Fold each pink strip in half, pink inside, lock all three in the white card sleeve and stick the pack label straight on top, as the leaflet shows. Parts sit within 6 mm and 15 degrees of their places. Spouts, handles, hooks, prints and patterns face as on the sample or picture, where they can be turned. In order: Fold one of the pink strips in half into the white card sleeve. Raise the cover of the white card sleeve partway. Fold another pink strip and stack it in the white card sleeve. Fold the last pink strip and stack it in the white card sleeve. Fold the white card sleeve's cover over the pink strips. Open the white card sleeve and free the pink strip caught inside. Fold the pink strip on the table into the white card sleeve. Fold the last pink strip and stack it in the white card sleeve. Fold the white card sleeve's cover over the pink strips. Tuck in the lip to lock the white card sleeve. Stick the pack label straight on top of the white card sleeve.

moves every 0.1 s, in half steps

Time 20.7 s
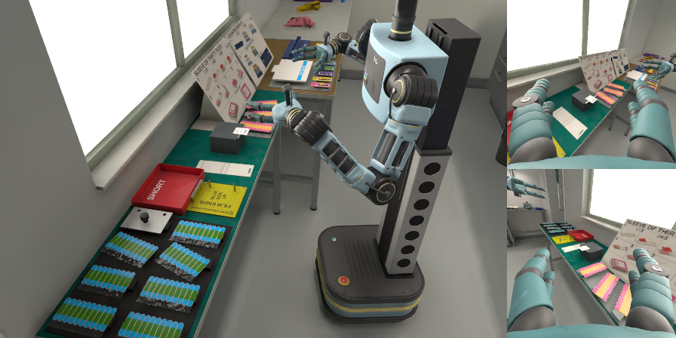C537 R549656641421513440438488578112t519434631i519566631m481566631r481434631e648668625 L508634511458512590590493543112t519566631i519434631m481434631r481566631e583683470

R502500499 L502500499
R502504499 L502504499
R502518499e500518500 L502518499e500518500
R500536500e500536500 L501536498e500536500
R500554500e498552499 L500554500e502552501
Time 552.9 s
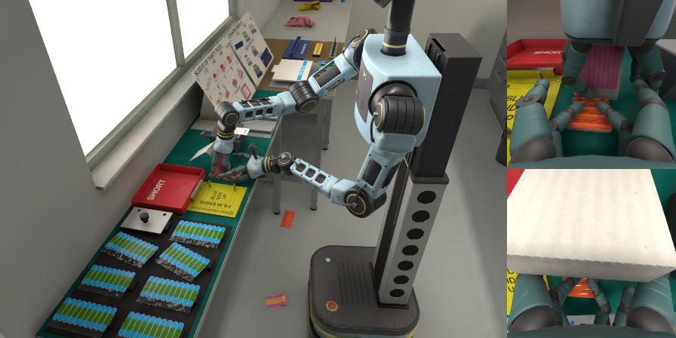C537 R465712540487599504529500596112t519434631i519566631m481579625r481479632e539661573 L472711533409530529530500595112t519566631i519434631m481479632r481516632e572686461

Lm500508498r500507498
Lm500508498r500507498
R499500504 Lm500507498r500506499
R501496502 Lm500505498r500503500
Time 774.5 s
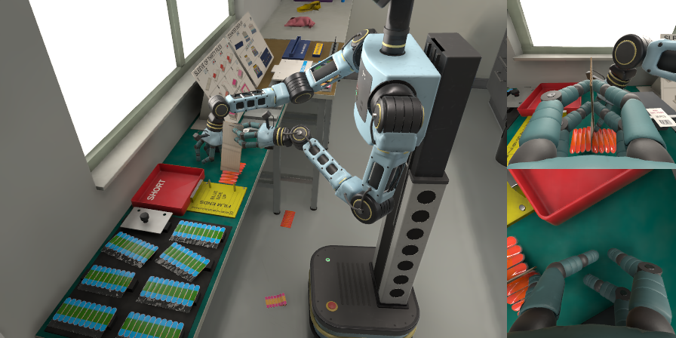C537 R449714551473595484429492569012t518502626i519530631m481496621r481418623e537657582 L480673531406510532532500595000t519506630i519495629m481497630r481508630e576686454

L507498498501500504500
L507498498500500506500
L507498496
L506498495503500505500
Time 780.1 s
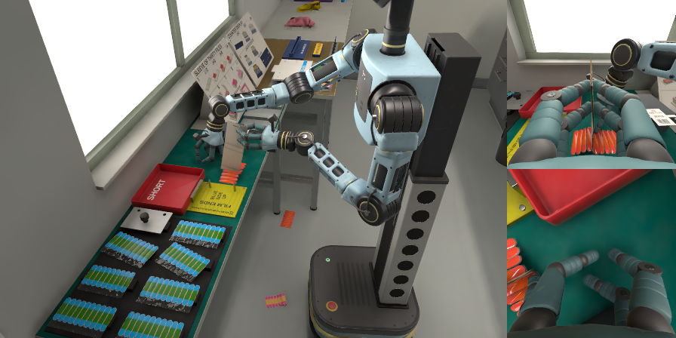C537 R449714551473595484429492569012t518502626i519530631m481496621r481417622e537657582 L483673530405502532532500595000t519506630i519495629m481497630r481508630e580687453

hold
hold
hold
hold
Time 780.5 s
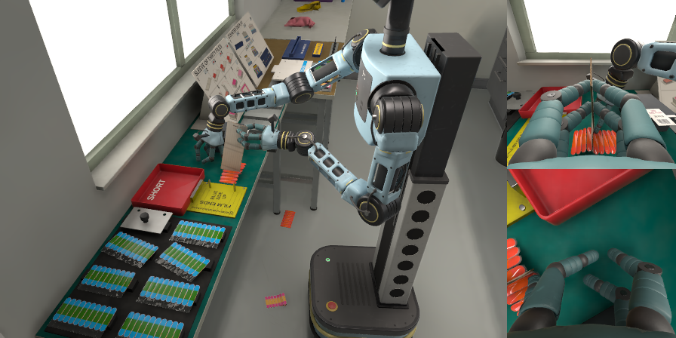C537 R449714551473595484429492569012t518502626i519530631m481496621r481417622e537657582 L483673530405502532532500595000t519506630i519495629m481497630r481508630e580687453

hold
hold
hold
hold
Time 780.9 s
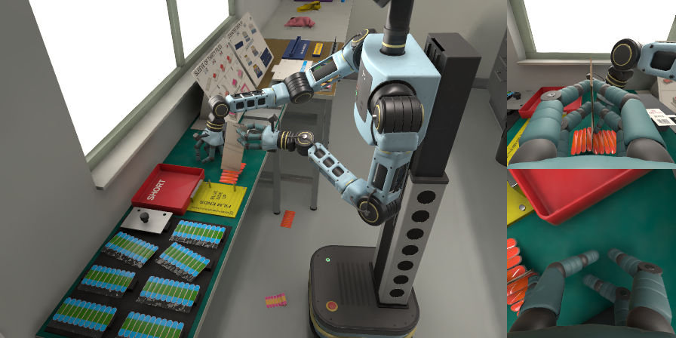C537 R449714551473595484429492569012t518502626i519530631m481496621r481417622e537657582 L483673530405502532532500595000t519506630i519495629m481497630r481508630e580687453

hold
hold
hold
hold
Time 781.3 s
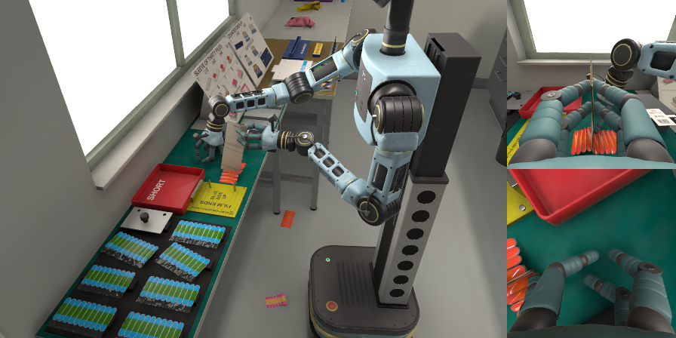C537 R449714551473595484429492569012t518502626i519530631m481496621r481417622e537657582 L483673530405502532532500595000t519506630i519495629m481497630r481508630e580687453

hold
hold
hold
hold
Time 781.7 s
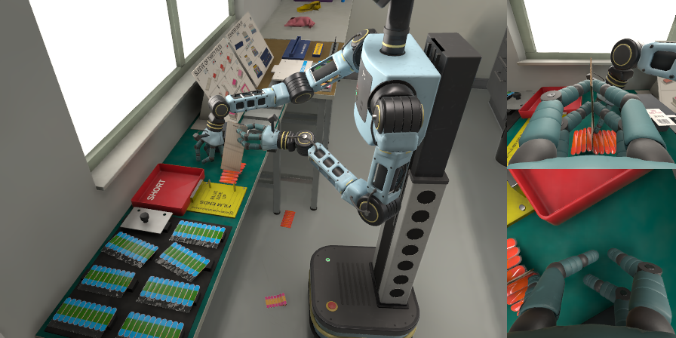C537 R449714551473595484428492569012t518502626i519530631m481496621r481417622e537657582 L483673530405502532532500595000t519506630i519495629m481497630r481508630e580687453

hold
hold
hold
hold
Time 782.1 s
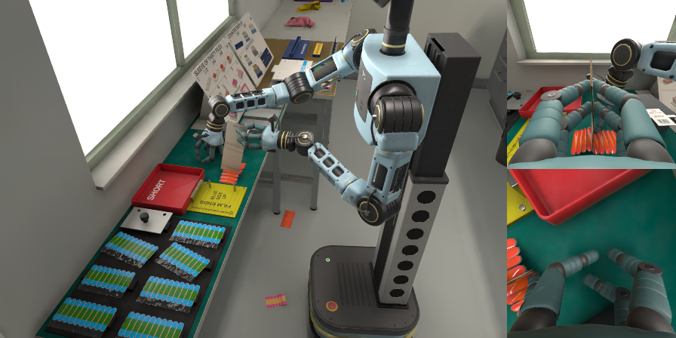C537 R449714551473595484429492569012t518502626i519530631m481496621r481417622e537657582 L483673530405502532532500595000t519506630i519495629m481497630r481508630e580687453

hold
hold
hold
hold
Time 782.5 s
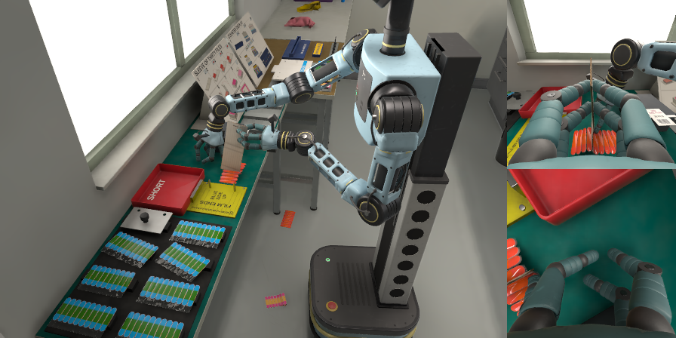C537 R449714551473595484429492569012t518502626i519530631m481496621r481417622e537657582 L483673530405502532532500595000t519506630i519495629m481497630r481508630e580687453

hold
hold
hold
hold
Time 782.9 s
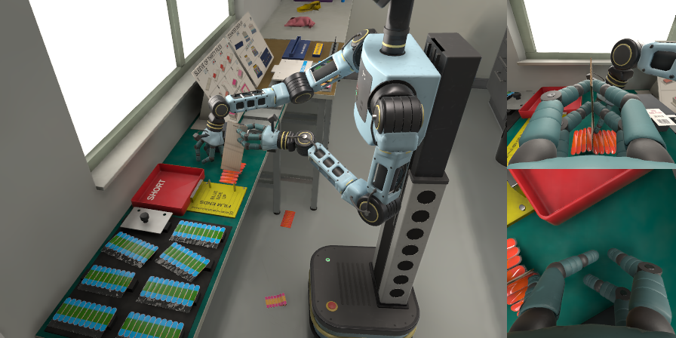C537 R449714551473595484429492569012t518502626i519530631m481496621r481417622e537657582 L483673530405502532532500595000t519506630i519495629m481497630r481508630e580687453

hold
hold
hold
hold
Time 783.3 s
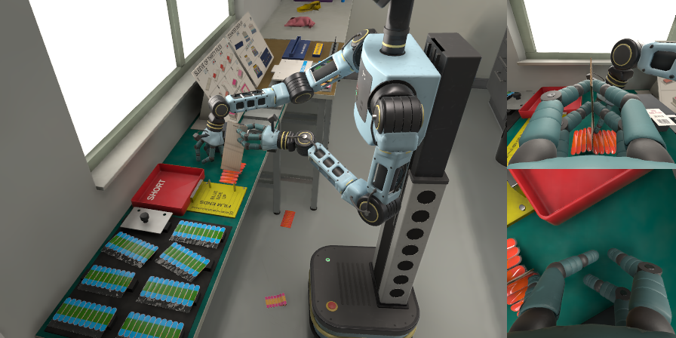C537 R449714551473595484429492569012t518502626i519530631m481496621r481417622e537657582 L483673530405502532532500595000t519506630i519495629m481497630r481508630e580687453

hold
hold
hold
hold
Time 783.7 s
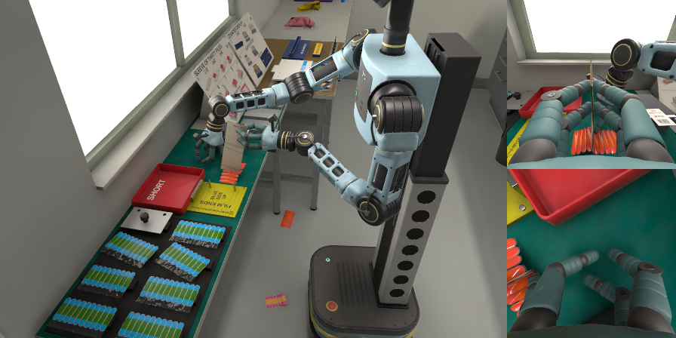C537 R449714551473595484429492569012t518502626i519530631m481496621r481417622e537657582 L483673530405502532532500595000t519506630i519495629m481497630r481508630e580687453

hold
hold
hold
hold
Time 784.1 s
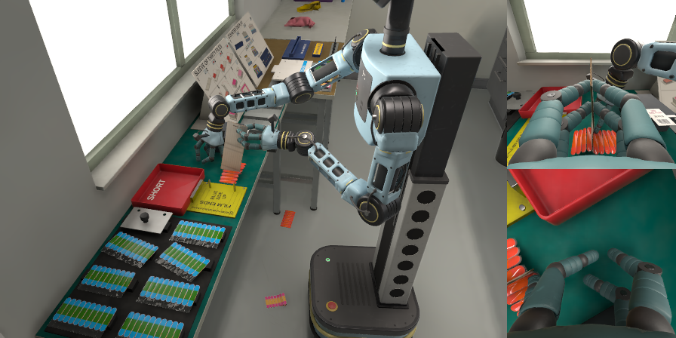C537 R449714551473595484429492569012t518502626i519530631m481496621r481417622e537657582 L483673530405502532532500595000t519506630i519495629m481497630r481508630e580687453

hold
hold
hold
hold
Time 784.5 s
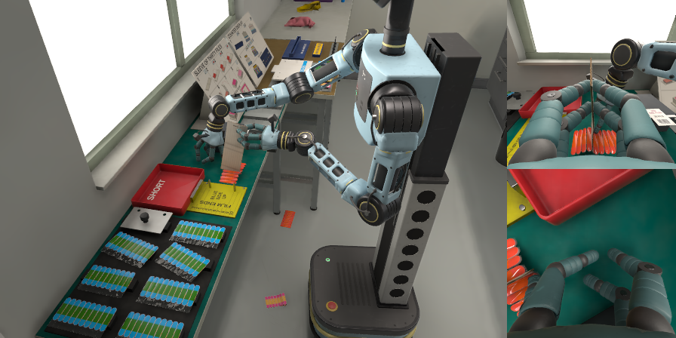C537 R449714551473595484429492569012t518502626i519530631m481496621r481417622e537657582 L483673530405502532532500595000t519506630i519495629m481497630r481508630e580687453

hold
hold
Lt500474482i500539465m500535470r500460466
hold
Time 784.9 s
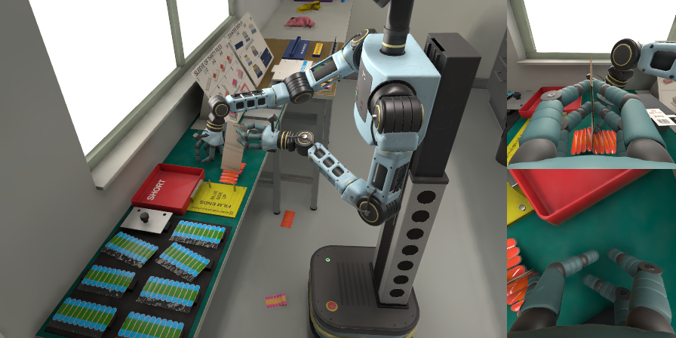C537 R449714551473595484429492569012t518502626i519530631m481496621r481417622e537657582 L483673530405502532532500595000t519506630i519495629m481497630r481508630e580687453

hold
hold
hold
hold
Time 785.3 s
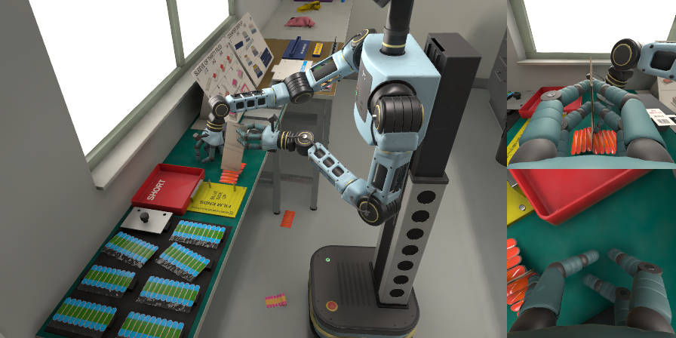C537 R449714551473595484429492569012t518502626i519530631m481496621r481417622e537657582 L483673530405502532532500595000t519506630i519495630m481497630r481508630e580687453

hold
hold
hold
hold
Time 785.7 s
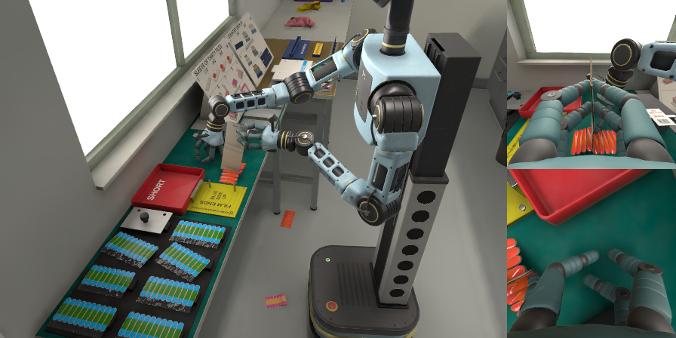C537 R449714551473595484429492569012t518502626i519530631m481496621r481417622e537657582 L483673530405502532532500595000t519506630i519495630m481497630r481508630e580687453

hold
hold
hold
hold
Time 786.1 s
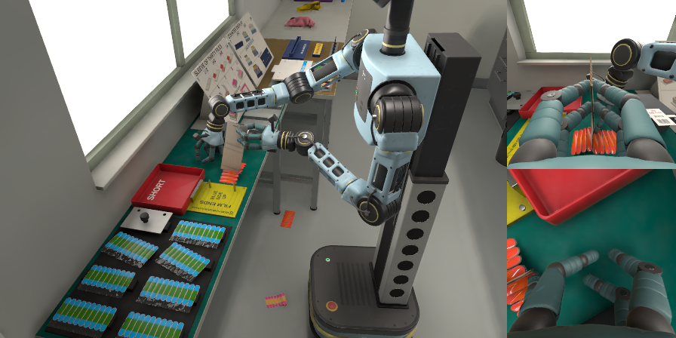C537 R449714551473595484429492569012t518502626i519530631m481496621r481417622e537657582 L483673530405502532532500595000t519506630i519495630m481497630r481508630e580687453

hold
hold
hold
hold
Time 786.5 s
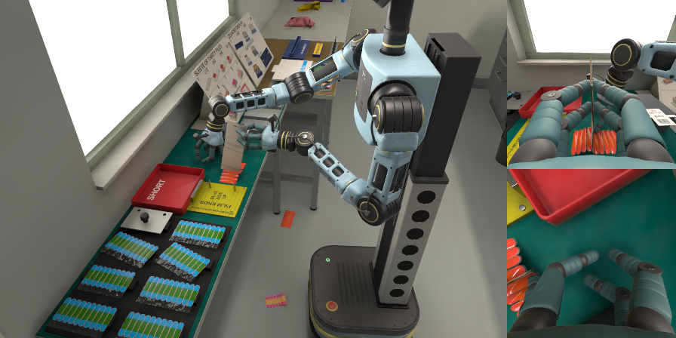C537 R449714551473595484429492569012t518502626i519530631m481496621r481417622e537657582 L483673530405502532532500595000t519506630i519495630m481497630r481508630e580687453

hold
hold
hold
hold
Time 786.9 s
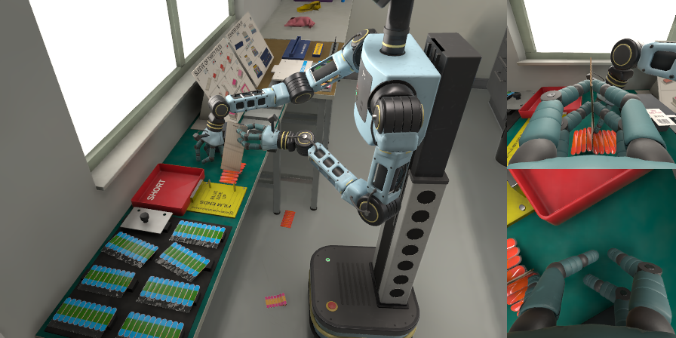C537 R449714551473595484429492569012t518502626i519530631m481496621r481417622e537657582 L483673530405502532532500595000t519506630i519495630m481497630r481508630e580687453

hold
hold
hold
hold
